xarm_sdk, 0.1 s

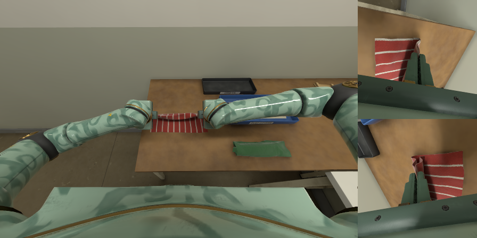R 459 -122 75, 55 -1 -83, -83 -2 -55, 2. L 455 132 74, 55 1 -84, 84 0 55, 2. Base. Head 0 58. Camera 140 0 546, 53 0 -85, 0 -100 0
right.set_servo_cartesian([459.3, -121.7, 74.6, -146.4, -0.8, -89.4])
right.set_gripper_position(19)
left.set_servo_cartesian([454.9, 132.2, 74.0, 146.8, -0.4, 90.6])
left.set_gripper_position(19)
base.move(0.0, 0.0, 0.0)
head.move(0.1, 58.0)

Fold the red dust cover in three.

right.set_servo_cartesian([446.6, -121.8, 64.7, -143.5, -0.8, -89.4])
right.set_gripper_position(0)
left.set_servo_cartesian([442.7, 132.7, 64.6, 144.1, -0.7, 90.3])
left.set_gripper_position(21)
head.move(0.2, 58.0)
